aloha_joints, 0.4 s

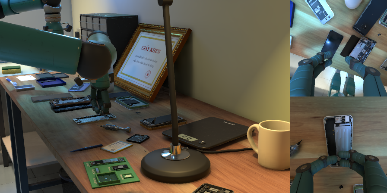R joints 92 43 -63 99 75 -93 -17, 494 -66 18, 0 0 -100, -1 100 0, 2, tips 0 -11 129, 12 7 131, -12 9 131. L joints 92 84 -51 121 -81 96 -9, 436 260 156, 0 0 -100, 35 -94 0, 32, tips 0 25 145, 12 -24 146, -12 -24 147. Torso joints 382. Base. Camera 76 -1256 391, 42 87 -25, 90 -44 -2
[1.603, 1.461, -0.890, 2.113, -1.418, 1.674, -0.152, 0.25, 0.000, 0.025, 0.145, 0.012, -0.024, 0.146, -0.012, -0.024, 0.147, 1.604, 0.752, -1.100, 1.723, 1.312, -1.630, -0.304, 0.02, 0.000, -0.011, 0.129, 0.012, 0.007, 0.131, -0.012, 0.009, 0.131, 0.382, 0.000, 0.000, 0.000]

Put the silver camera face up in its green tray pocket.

[1.603, 1.461, -0.890, 2.113, -1.418, 1.674, -0.152, 0.25, 0.000, 0.025, 0.145, 0.012, -0.024, 0.146, -0.012, -0.023, 0.147, 1.624, 0.759, -1.083, 1.732, 1.336, -1.655, -0.298, 0.00, 0.000, -0.009, 0.127, 0.012, 0.005, 0.131, -0.012, 0.004, 0.128, 0.382, 0.000, 0.000, 0.000]
